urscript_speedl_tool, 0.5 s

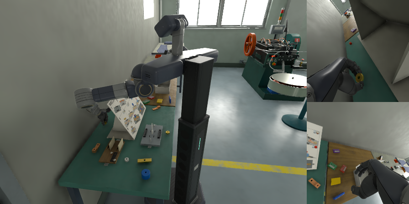R 92 462 1461, 0 100 0, -69 0 72, 35, tips 15 22 125, 23 72 126, 6 72 125, -10 40 66, -21 39 60. L -394 770 1105, 0 100 0, -9 0 -100, 20, tips 15 -29 124, 24 -64 125, 6 -64 125, -10 -40 58, -21 -40 53. Base. Camera 805, -1 47 88, 100 2 0

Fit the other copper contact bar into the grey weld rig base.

speedl(in_tool([0.001, 0.000, 0.000, 0.00, 0.00, 0.00]), a=5) # right
rq_move(162) # right
set_thumb([0.000, 0.000, 0.000]) # right
set_index([0.000, 0.000, 0.000]) # right
set_middle([0.000, 0.000, 0.000]) # right
set_ring([0.000, 0.000, 0.000]) # right
set_little([0.000, 0.000, 0.000]) # right
speedl(in_tool([0.008, 0.177, -0.077, -0.01, 0.01, 0.19]), a=5) # left
rq_move(240) # left
set_thumb([0.000, 0.000, 0.000]) # left
set_index([0.000, 0.000, 0.000]) # left
set_middle([0.000, 0.000, 0.000]) # left
set_ring([0.000, -0.003, -0.004]) # left
set_little([-0.001, -0.002, -0.002]) # left
set_base([0.000, 0.000, 0.000])
